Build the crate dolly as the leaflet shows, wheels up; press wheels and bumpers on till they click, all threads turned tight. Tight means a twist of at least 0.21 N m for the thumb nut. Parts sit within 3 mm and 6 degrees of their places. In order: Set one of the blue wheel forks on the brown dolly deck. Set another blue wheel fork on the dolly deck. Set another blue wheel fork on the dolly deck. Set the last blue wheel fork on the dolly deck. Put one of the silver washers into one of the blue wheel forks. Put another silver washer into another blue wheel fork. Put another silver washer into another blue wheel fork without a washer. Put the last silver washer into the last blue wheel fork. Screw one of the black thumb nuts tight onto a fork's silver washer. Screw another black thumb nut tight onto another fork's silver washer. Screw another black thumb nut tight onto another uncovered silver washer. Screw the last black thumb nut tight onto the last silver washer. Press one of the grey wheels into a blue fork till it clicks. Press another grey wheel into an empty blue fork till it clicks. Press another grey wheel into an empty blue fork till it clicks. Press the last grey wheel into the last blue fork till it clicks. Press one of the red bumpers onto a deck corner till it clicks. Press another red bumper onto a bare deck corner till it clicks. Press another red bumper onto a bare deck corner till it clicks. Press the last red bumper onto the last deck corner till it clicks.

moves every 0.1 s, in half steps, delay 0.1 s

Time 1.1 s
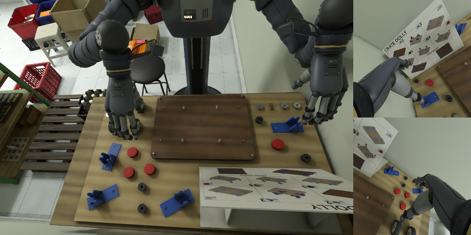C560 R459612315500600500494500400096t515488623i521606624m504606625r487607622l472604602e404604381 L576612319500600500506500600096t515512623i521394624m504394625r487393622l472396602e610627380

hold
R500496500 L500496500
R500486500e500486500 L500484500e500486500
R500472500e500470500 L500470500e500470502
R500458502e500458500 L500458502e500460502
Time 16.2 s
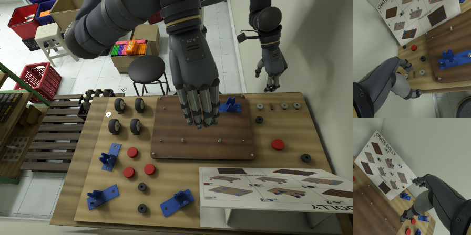C560 R505580306500600500525500403096t515488623i521606624m504606625r487607622l472604602e433571352 L571646368500600502474498596063t515492624i521415625m504414625r491467567l480466561e586635458

hold
hold
Rt500508501i500498500m500491500r500492500l500494503
Rt500520501i500495501m500480500r500482502l499487506
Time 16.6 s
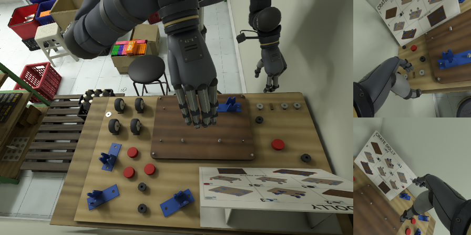C560 R505580306500600500525500403094t515493624i521604625m504601625r488601622l472601604e432571352 L571646368500600502474498596063t515492624i521415625m504414625r491467567l480466561e586635458

Ri500493502m500482500r499475502l497478508
Ri500490502m500489500r497475500l496477506
Rt500503500i500492501r499476497l498477503
Rr501477495l503479500
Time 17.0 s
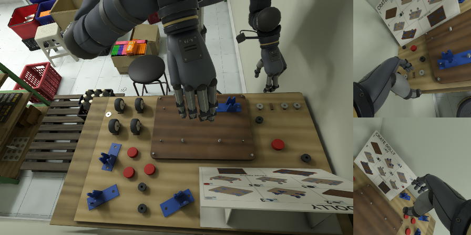C560 R505580306500600500525500403067t515508624i521594627m504586625r485573622l468575612e432571352 L571646368500600502474498596063t515492624i521415625m504414625r491467567l480466561e586635458

Ri500495499r503478492l506480498
Ri500494499r503479490l508481495
Ri500494499r503481488l508482493
Rr502483486l507483491
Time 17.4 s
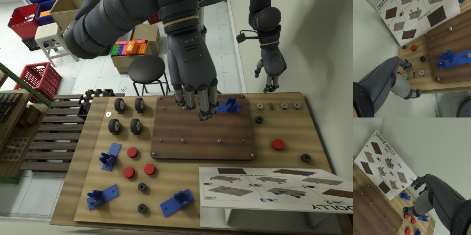C560 R505580306500600500525500403063t515508625i521586625m504586625r489542608l477546605e433571352 L571646368500600502474498596063t515492624i521415625m504414625r491467567l480466561e586635458

Rr502485485l506485490
Rr502487484l505489491
Rr501491486l504493492
R502504500502500496500r501496489l503496493
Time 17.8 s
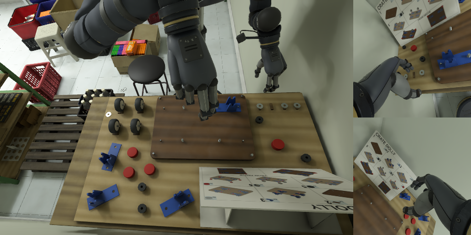C560 R505580306500600500525500403063t515508624i521585625m504586625r492527589l481531594e433571352 L571646368500600502474498596063t515492624i521415625m504414625r491467567l480466561e586635458

R510512502508500490500r500499491l503498494
R522524503517502477500r500500492l503499494
R532536507525504465500r500501493l502499494
R540544508532508455500r500502493l502499494e493542516
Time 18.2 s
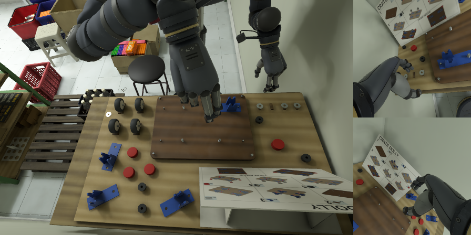C560 R512586307521597515524510403063t515508624i521585625m504586625r492527579l482529586e433577354 L571646368500600502474498596063t515492624i521415625m504414625r491467567l480466561e586635458

R544542508542514442500r499502493l502500494e491548520
R544538506551520432500r499503494l502500494e491560528
R538532500559528425500r499503494l502500494e492568536
R525524487565536419500r499503494l502501494e488570543
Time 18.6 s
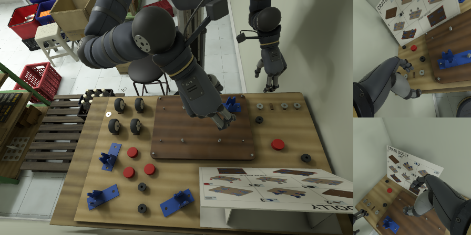C560 R523592309569560540519538409063t515508624i521585625m504586625r491531570l482529578e431589360 L571646368500600502474498596063t515492624i521415625m504414625r491467567l480466561e586635458

R507518470572544415500r500503496l502501494e484572551
R480516451576552413500l501501494e484570557
R447522434578560415500l501501494e483566565
R414536420580564416500l501502494e481560569
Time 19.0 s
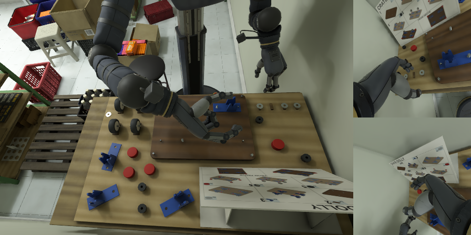C560 R517594295597483515523573435063t515508624i521585625m504586625r491533567l482530570e427604372 L571646368500600502474498596063t515492624i521415625m504414625r491467567l480466561e586635458

R384554415579566419500l501502494e483554569
R358574418575568425500l500502494e483548571
R343592433569568431500l500503495e483540569
R340600451561564439500l500503495e483532565
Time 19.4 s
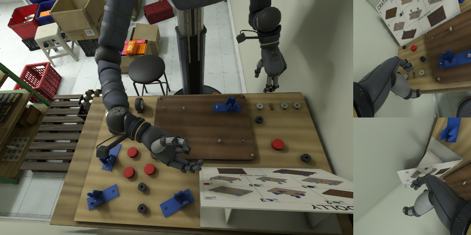C560 R488607278571446456540583461063t515508624i521585625m504586625r491533567l481532564e423614387 L571646368500600502474498596063t515492624i521415625m504414625r491467567l480466561e586635458

R347600471552558448500e486526557
R365592486540550456500e488518549
R392578499531540467500e492512538
R422556503521528479500
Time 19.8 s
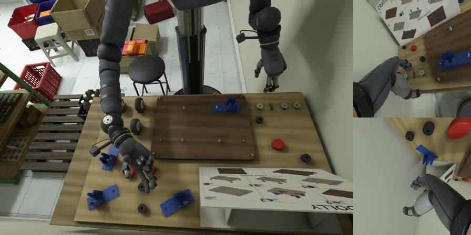C560 R456628272528450418554578470063t515508624i521585625m504586626r491533567l481534561e420619398 L571646368500600502474498596063t515492624i521415625m504414625r491467567l480466561e586635458

R456532504513516487500
hold
R500500500500502500500
hold
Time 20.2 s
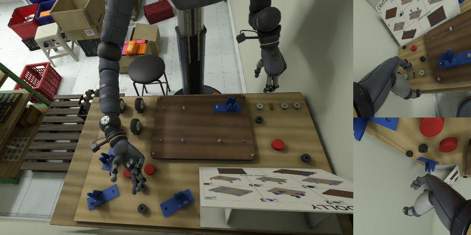C560 R450632272519453414557577471063t515508624i521585625m504586626r491533567l481534561e420619400 L571646368500600502474498596063t515492624i521415625m504414625r491467567l480466561e586635458

hold
hold
hold
R502498500
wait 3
R498498498500502498500
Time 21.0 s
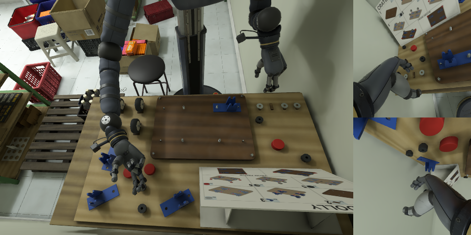C560 R450632272519453414556577471063t515508624i521585625m504586626r491533567l481534561e420619400 L571646368500600502474498596063t515492624i521415625m504414625r491467567l480466561e586635458

R484492491502508492500
R461482476503520482500
R432472461503532470500e505498484
R406470454506544458500e509496476
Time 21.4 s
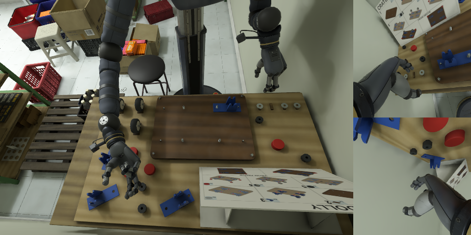C560 R441628267500453412562570463063t515508624i521585625m504586626r491533567l481534561e421619397 L571646368500600502474498596063t515492624i521415625m504414625r491467567l480466561e586635458

R384476453510554446500e513494471
R370488462513562433500
R369508474519566423500
R381528487522566413500e522488461
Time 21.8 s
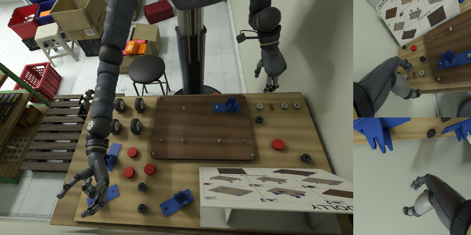C560 R407628259437483424567538436063t515508624i521585625m504586626r491533567l481534561e424617390 L571646368500600502474498596063t515492624i521415625m504414625r491467567l480466561e586635458

R406550500524562409500e526488459
R440566511528556405500e524486459
R477570519530548405500e522484461
R511564522530538411500e520484463
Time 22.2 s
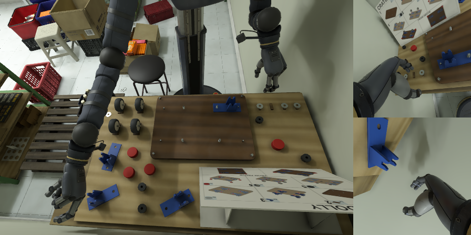C560 R396644262424550458554510416063t515508624i521585625m504586625r491533567l481534561e429614381 L571646368500600502474498596063t515492624i521415625m504414625r491467567l480466561e586635458

R537552518527528419500e519484467
R551536516523520429500e515484471
R553522514520514443500e511486478
R542512510516508459500
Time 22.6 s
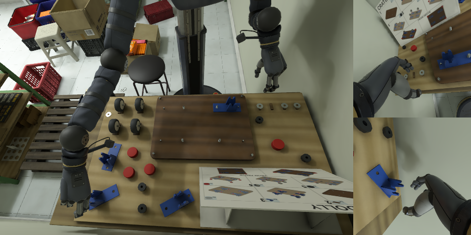C560 R407653266451584477545501411063t515508624i521585625m504586626r491533567l481534561e432611376 L571646368500600502474498596063t515492624i521415625m504414625r491467567l480466561e586635458

R526506505509504476500
R512500501504502490500
hold
R500498500500500500500
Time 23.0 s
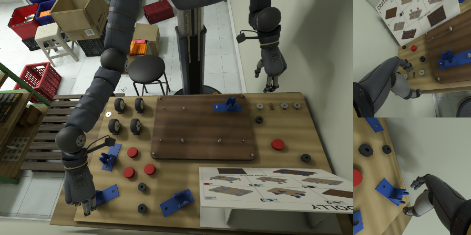C560 R411653267461590481543500410063t515508624i521585625m504586626r491533567l481534561e433610374 L571646368500600502474498596063t515492624i521415625m504414625r491467567l480466561e586635458

hold
R498500500
hold
R500506500
R500524502
R500540502
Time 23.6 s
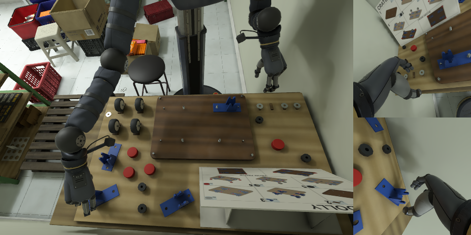C560 R411655267461590481543500410063t515508624i521585625m504586626r491533567l481534561e433610374 L571646368500600502474498596063t515492624i521415625m504414625r491467567l480466561e586635458

R500544500
R500538500
R502528500
R502518500
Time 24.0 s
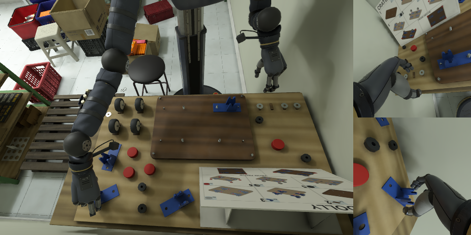C560 R410664267461590482543500410063t515508624i521585625m504586626r491533567l481534561e435610373 L571646368500600502474498596063t515492624i521415625m504414625r491467567l480466561e586635458

R500508500
R498504500
R500502500
hold
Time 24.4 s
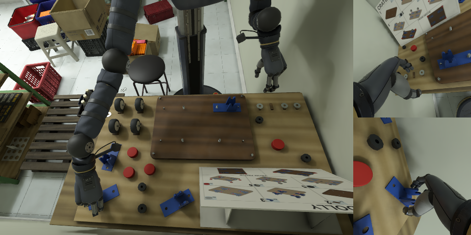C560 R411666267461590481543500410063t515508624i521585625m504586625r491533567l481534561e435609373 L571646368500600502474498596063t515492624i521415625m504414625r491467567l480466561e586635458

hold
hold
Rt500512500i500488500m500488500
Rt500522500i500484501m500484501
Rt500520500i500484500m500484500
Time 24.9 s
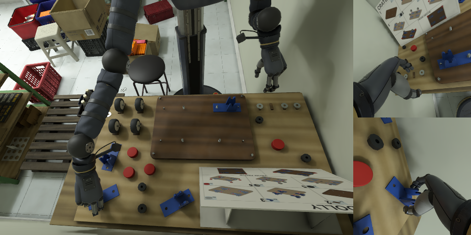C560 R411666267461590481543500410042t515518625i521575626m504576626r491533567l481534561e435609373 L571646368500600502474498596063t515492624i521415625m504414625r491467567l480466561e586635458

Ri500488499m500488499
Rt500516498i500483498m500484497
Rt501525495i500482497m500483496
Rt502533491i500481496
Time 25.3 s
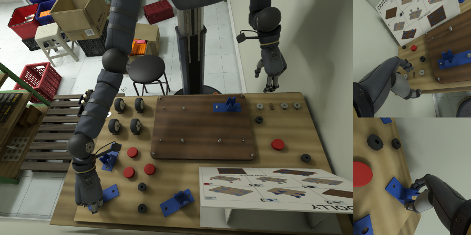C560 R411666267460590481543500410034t514519626i522568627m503569627r491533567l481534561e435609373 L571646368500600502474498596063t515492624i521415625m504414625r491467567l480466561e586635458

Rt502537489i499480494
Rt502541487
Rt502544485m501485495
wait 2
R508476508500502500500
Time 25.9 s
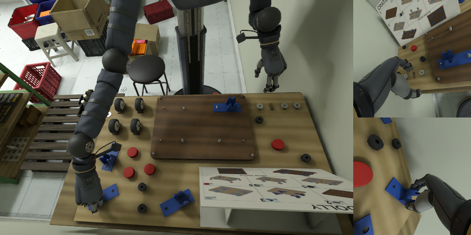C560 R411666267460590481543500410034t513521626i522569627m503570628r491533567l481534561e435610373 L571646368500600502474498596063t515492624i521415625m504414625r491467567l480466561e586635458

R523452517500506500500
R548452536500510500500
R572464555500514500500
R585476564500518500500
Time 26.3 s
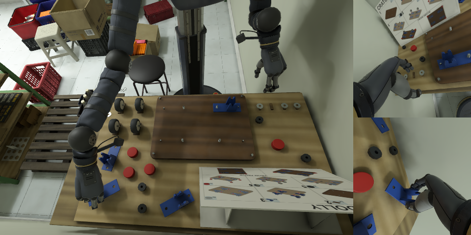C560 R420657275459590484536500407034t512521626i522569627m504571628r491533567l481534561e437619383 L571646368500600503474498596063t515492624i521415625m504414625r491467567l480466561e586635458

R585482566500520500500
R585488566502520500500e560544551
R587492566502520500500e562538547
R587494566502520500500e534526545
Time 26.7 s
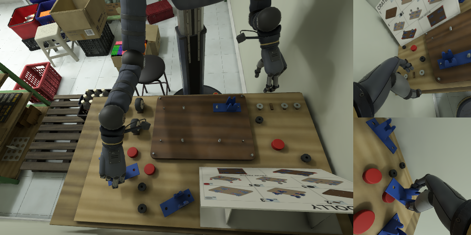C560 R437654288458590489524500403034t512521626i522569627m504571628r491533567l481534561e449628395 L571646368500600503474498596063t515492624i521415625m504414625r491467567l480466561e586635458

R587494566502518500500e504516540
R587496566500518500500e495512532
R587500566500520500500e503510526
R587504566502520500500e503504516
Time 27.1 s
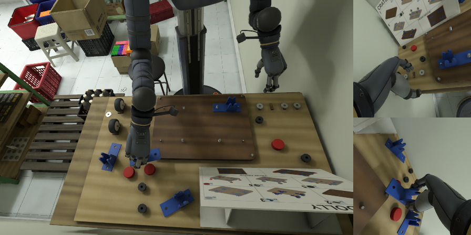C560 R458653305457590496507499400034t512521626i522569627m504571628r491533567l481534561e450632403 L571646368500600502474498596063t515492624i521415625m504414625r491467567l480466561e586635458

R585504562502518500500e506504510
R574508555502516500500e506502504
R558510544502512500500e512502503
R531506525e510502502
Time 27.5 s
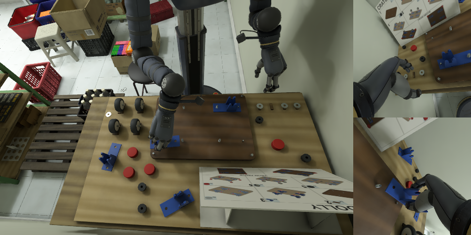C560 R474654318456590502495500400034t512521626i522569627m504571628r491533567l481534561e451632405 L571646368500600502474498596063t515492624i521415625m504414625r491467567l480466561e586635458

hold
hold
R500500498
hold
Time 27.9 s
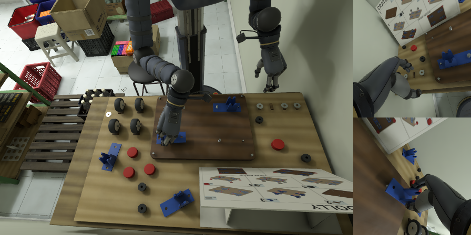C560 R475654319456590503495500400034t512521626i522569627m504571628r491533567l481534561e452633405 L571646368500600502474498596063t515492624i521415625m504414625r491467567l480466561e586635458

hold
R502500502498504502500e498498498
R502500502494508502500e496498494
R502500500494508502500e494498492
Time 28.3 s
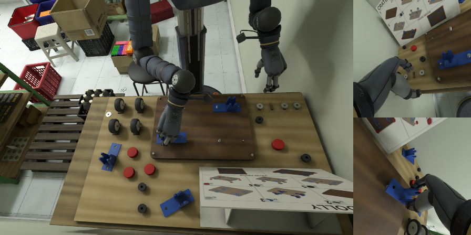C560 R475655319456590502491498400034t512521626i522569627m504571628r491533567l481534561e451632404 L571646368500600502474498596063t515492624i521415625m504414625r491467567l480466561e586635458

R502500500494508502500e494498492
hold
hold
hold
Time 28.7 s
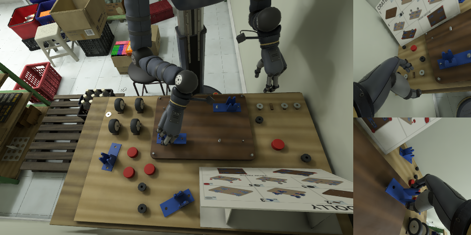C560 R475655319455589501489496401034t512521626i522569627m504571628r491533567l481534561e451632403 L571646368500600502474498596063t515492624i521415625m504414625r491467567l480466561e586635458

hold
hold
R500502500
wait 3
R500500502
R500502502
R500506502
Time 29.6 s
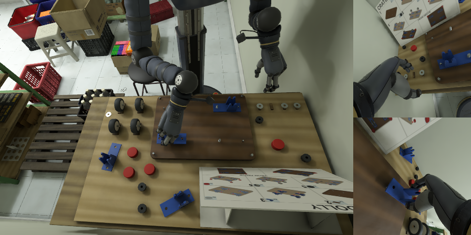C560 R475655319455589501489496401034t512521626i522569627m504571628r491533567l481534561e451632404 L571646368500600502474498596063t515492624i521415625m504414625r491467567l480466561e586635458

R500508502
R500510502
R500512500
R500512500
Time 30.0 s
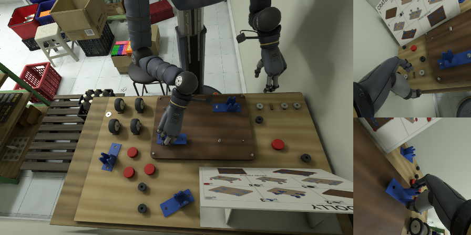C560 R475657319455589501489496401034t512521626i522569627m504571628r491533567l481534561e450632404 L571646368500600502474498596063t515492624i521415625m504414625r491467567l480466561e586635458

R500510500
R500510500
R500510500
R500510500
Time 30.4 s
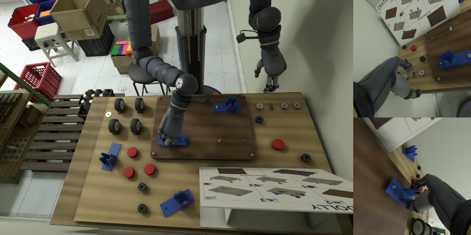C560 R475660319455589501489496401034t512521626i522569627m504571628r491533567l481534561e450632405 L571646368500600502474498596063t515492624i521415625m504414625r491467567l480466561e586635458

R500510500
R500508500
hold
hold
